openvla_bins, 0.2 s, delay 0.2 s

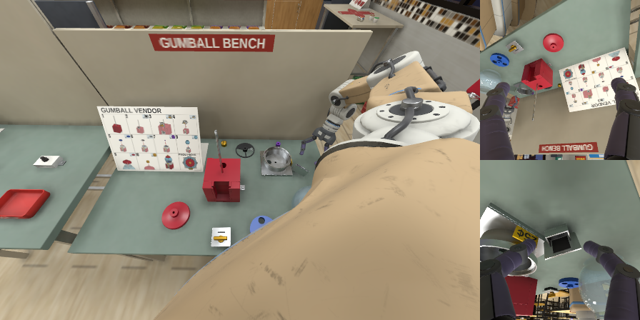R 323 -13 745, -31 78 55, 69 58 -43, 61, tips 0 -39 146, 0 38 147. L -396 135 214, 22 16 96, -90 -35 27, 126, tips 0 75 146, 0 -74 147. Base. Head -44 53. Camera 665, 0 -60 -80

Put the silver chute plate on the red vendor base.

127 131 130 129 121 127 111 128 132 129 128 124 128 128 128 128 128 128 128 255 128 128 128 128 128 128 128 128 128 128 128
